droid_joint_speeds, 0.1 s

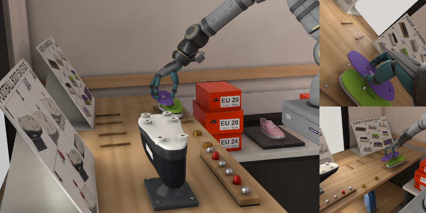R joints 46 31 15 98 39 25 -69, 526 -215 84, 3 2 -100, 100 4 3, 39, tips 14 19 104, 18 69 107, 3 73 106. Torso joints 506. Base. Camera 783 1210 396, -16 -96 -23, -98 17 -3

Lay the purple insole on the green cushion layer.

[0.30, -0.06, 0.04, 0.06, 0.08, 0.16, -0.27, 0.70, 0.000, 0.000, 0.000, 0.000, 0.000, 0.000, 0.000, 0.000, 0.000, 0.000, 0.000, 0.000, 0.00]
